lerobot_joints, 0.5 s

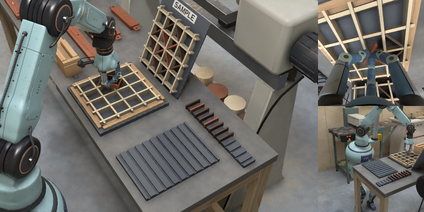R joints -34 25 102 -8 46 -7, 392 277 73, 0 0 -100, 70 72 0, 0, tips 0 -12 146, 5 4 145, -5 4 145. Torso joints 244. Base. Camera -65 -781 1092, 38 59 -71, 84 -55 -1
{"j1.pos": -34.4, "j2.pos": 25.1, "j3.pos": 102.0, "j4.pos": -7.7, "j5.pos": 45.5, "j6.pos": -6.5, "grip.pos": 0, "thumb_x.pos": 0.0, "thumb_y.pos": -11.7, "thumb_z.pos": 145.8, "index_x.pos": 4.6, "index_y.pos": 4.0, "index_z.pos": 145.5, "middle_x.pos": -5.2, "middle_y.pos": 4.2, "middle_z.pos": 144.7, "t1.pos": 243.9, "forward.pos": 0.0, "left.pos": 0.0, "turn_left.pos": 0.0}

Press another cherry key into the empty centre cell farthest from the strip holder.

{"j1.pos": -35.8, "j2.pos": 26.3, "j3.pos": 102.1, "j4.pos": -7.7, "j5.pos": 44.0, "j6.pos": -3.5, "grip.pos": 21, "thumb_x.pos": 0.0, "thumb_y.pos": 14.1, "thumb_z.pos": 129.1, "index_x.pos": -24.3, "index_y.pos": -13.8, "index_z.pos": 117.9, "middle_x.pos": 23.4, "middle_y.pos": -13.6, "middle_z.pos": 118.2, "t1.pos": 243.9, "forward.pos": -0.1, "left.pos": -0.2, "turn_left.pos": 0.0}
